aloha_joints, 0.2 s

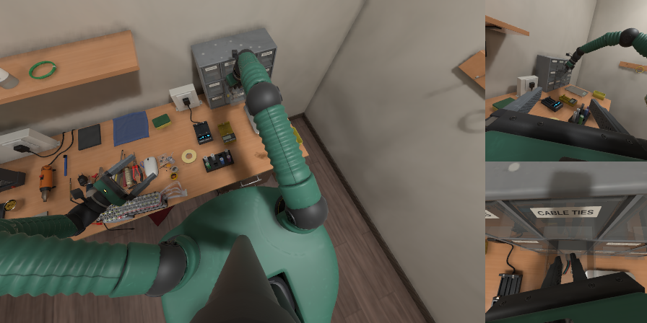R joints -7 61 -24 58 43 43 138, 753 -210 163, 44 12 -89, 26 -97 0, 21. L joints 58 44 5 120 65 87 14, 412 271 254, 53 -84 -12, -85 -53 -3, 110. Torso joints 628. Base. Camera 87 -18 839, 34 -13 -93, -35 -94 0
[1.015, 0.776, 0.079, 2.091, 1.139, 1.515, 0.242, 1.00, -0.115, 1.071, -0.413, 1.004, 0.750, 0.750, 2.402, 0.19, 0.628, 0.000, 0.000, 0.000]

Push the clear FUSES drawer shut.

[1.014, 0.776, 0.079, 2.091, 1.140, 1.514, 0.242, 1.00, -0.138, 0.974, -0.428, 1.091, 0.733, 0.770, 2.398, 0.19, 0.628, 0.000, 0.000, 0.000]
